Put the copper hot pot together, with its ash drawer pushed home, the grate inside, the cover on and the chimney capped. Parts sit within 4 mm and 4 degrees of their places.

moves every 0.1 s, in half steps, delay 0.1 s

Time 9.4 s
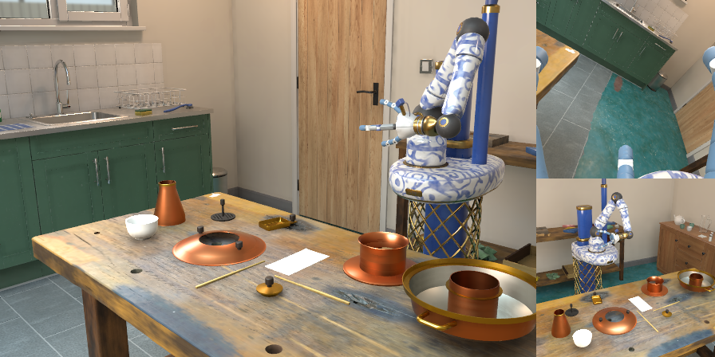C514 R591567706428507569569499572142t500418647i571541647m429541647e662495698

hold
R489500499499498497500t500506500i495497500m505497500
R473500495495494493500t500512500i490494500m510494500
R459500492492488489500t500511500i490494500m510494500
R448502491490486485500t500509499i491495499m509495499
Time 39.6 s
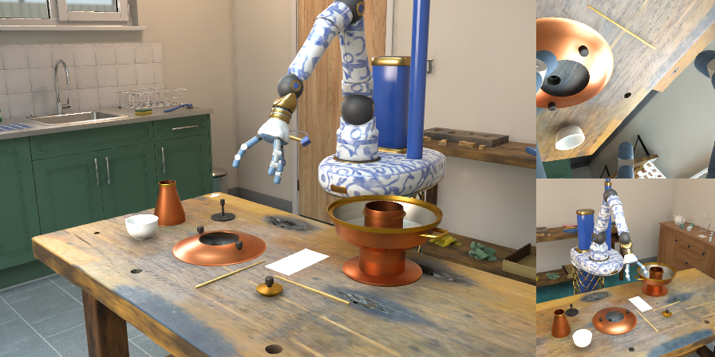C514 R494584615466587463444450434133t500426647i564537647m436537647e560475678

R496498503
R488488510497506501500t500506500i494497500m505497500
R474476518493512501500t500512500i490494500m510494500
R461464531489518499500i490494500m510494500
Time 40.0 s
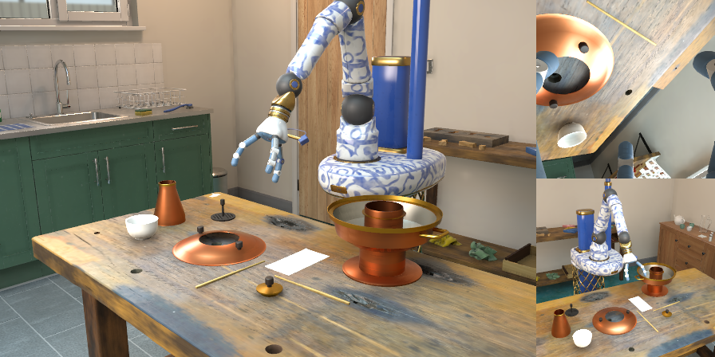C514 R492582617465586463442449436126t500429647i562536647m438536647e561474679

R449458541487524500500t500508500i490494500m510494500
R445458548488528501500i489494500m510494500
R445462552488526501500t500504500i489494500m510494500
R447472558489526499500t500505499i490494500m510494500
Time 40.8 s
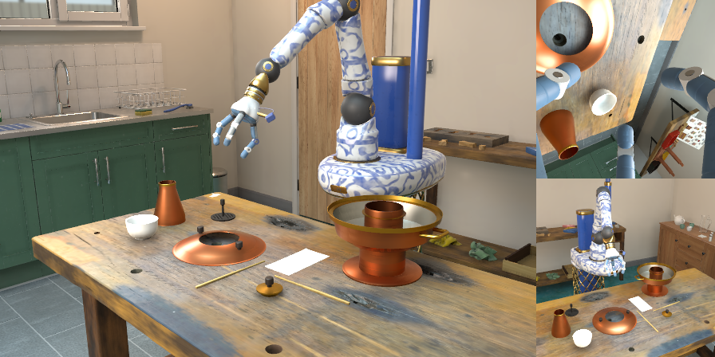C514 R469569641453580464423442473076t500448647i537521647m462522647e559472691

R467518575492526498500t500511500i491494500m510494500
R473528576493526496500t500512500i496497500m505498500
R478534575490526497500t500512500i496498500m504498500
R482540572490526497500t500505500i499500500
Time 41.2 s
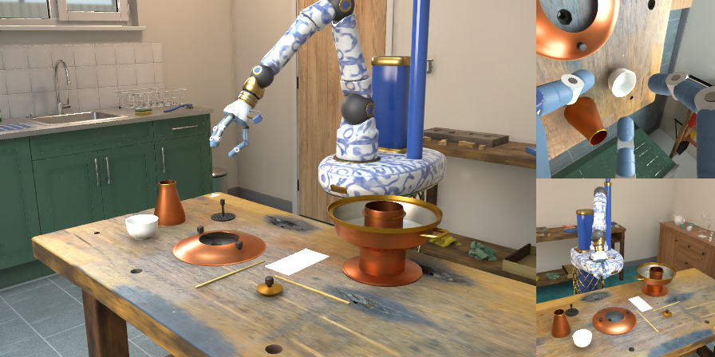C514 R461574658447579469418443493053t500461647i528516647m472516647e555472694

R485544571491526495500t500506498i488493496m512493496
R488548569492526494500t500502500i499499500m501499500e464512495
R492552566493526492500t500503499i497498499m503498499
R495554565493524492500t500511497i489494496m511494496
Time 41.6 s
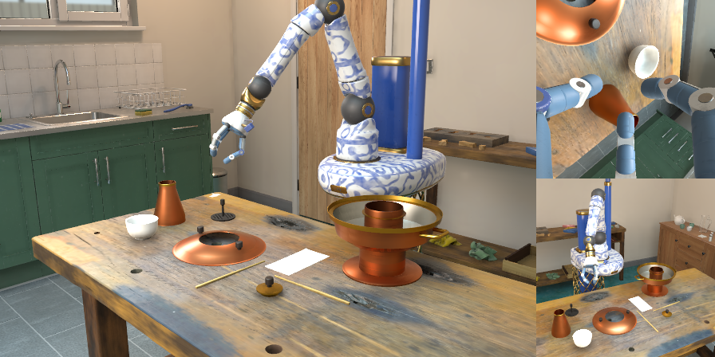C514 R458584674445580474416447513040t500468646i522513645m478513645e548474695

R497556564493524492500t500502501i503502501m497502501
R498556563494526490500t500504500i496498499m503498499
R499558561495526488500t500496502i509505503m491505503
R499560561494526486500
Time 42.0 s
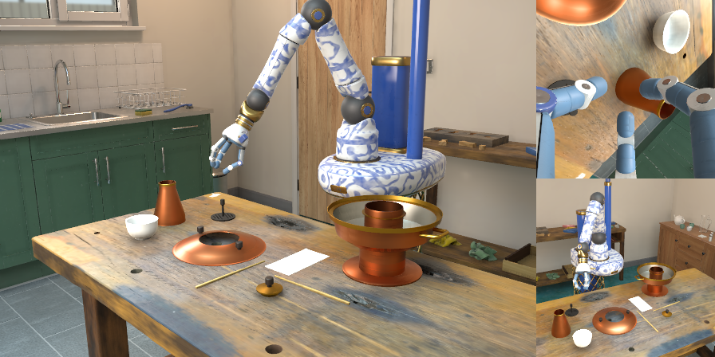C514 R457597688447583480417455532033t500472646i520512645m480512645e538478692

R500560559494526486500
R502560556495524484500
R502558551494522481500
R503556549495522479500
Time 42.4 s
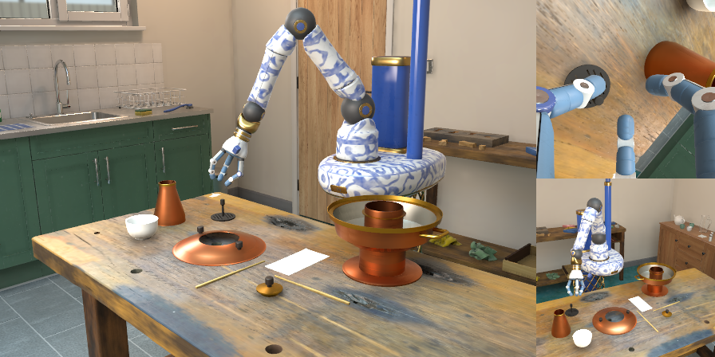C514 R457611701455588485420467549044t500470646i526515647m474515647e525485693

R504550543497520480500
R504536531497514485500
R500522521498508490500
R502510510500504496500
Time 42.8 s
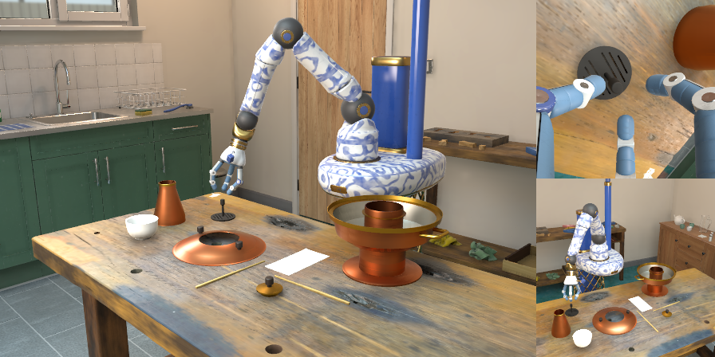C514 R458622710465593488423479560044t500470646i526515647m474515647e515493696

R501502503501502498500
hold
R500500500
R500502500t500502500i498499500m503499500
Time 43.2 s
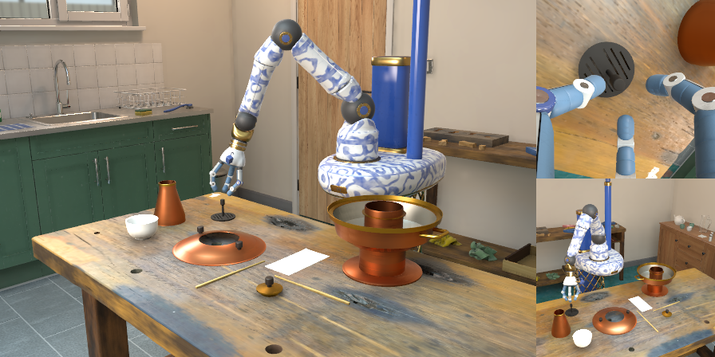C514 R458622711466593489423479561044t500470646i526515647m474515647e515493696

R500514500498500499500t500504500i496498500m504497500
R499526502t500504500m504497500
R497532501t500504500i496498500m503498500
R496534498t500503499i496498498m505498498
